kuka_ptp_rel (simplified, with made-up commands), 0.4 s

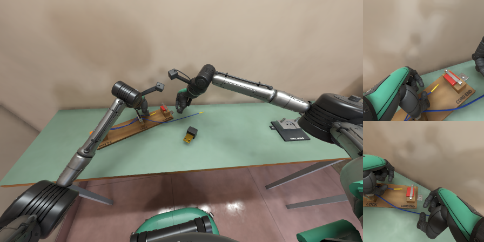R joints 79 46 -77 100 67 -64 63, 551 -90 61, -24 34 -91, 97 0 -25, 5, tips 18 33 106, 18 61 108, 6 43 74, -10 40 66, -21 40 59. L joints 45 14 -37 98 10 -86 51, 587 51 47, 4 -15 -99, -99 -17 -2, 4, tips 17 -33 107, 18 -61 108, 6 -43 73, -10 -40 65, -21 -39 59. Torso joints 214. Base. Head -11 40. Camera 152 -17 460, 64 -15 -76, -19 -98 3

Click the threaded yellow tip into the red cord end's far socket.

R: PTP_REL {A1 0.00, A2 -0.24, A3 0.01, A4 -0.44, A5 0.29, A6 -0.09, A7 -0.23}
L: PTP_REL {A1 -1.16, A2 0.30, A3 0.01, A4 -1.19, A5 0.07, A6 2.17, A7 -0.32}
L: GRIP(4.5)
